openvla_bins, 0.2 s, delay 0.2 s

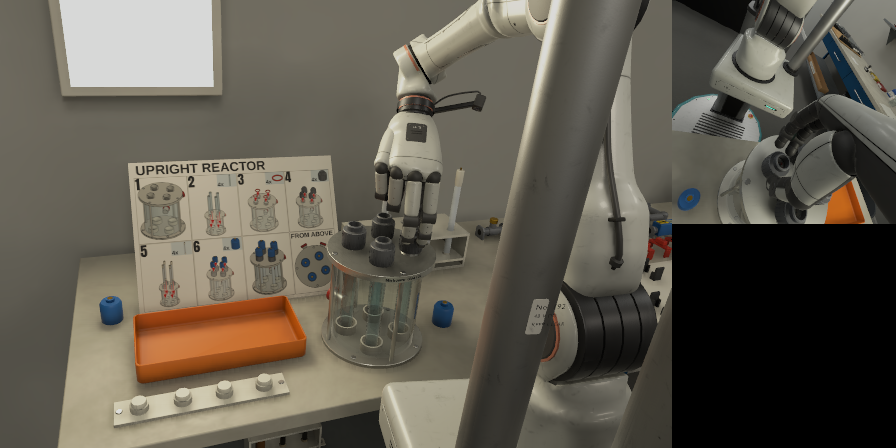R 138 6 966, -7 90 42, -12 41 -90, 45, tips 21 34 176, 34 100 178, 8 99 178, -14 60 81, -31 59 74. Base. Camera 642, 7 -90 -42

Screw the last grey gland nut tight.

128 128 128 133 54 94 85 128 128 128 128 128 128 128 128 128 128 128 128 128 127 129 128 128 128
